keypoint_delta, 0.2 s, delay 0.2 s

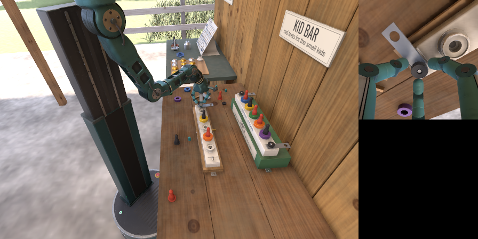R 99 672 966, 1 100 0, -89 1 -46, 36, tips 0 -27 152, 23 13 152, -23 13 152. Base. Camera 747, -3 64 77, 100 5 0

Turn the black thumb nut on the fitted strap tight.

R499500498504501502496501499t500500500i500500500m500500500
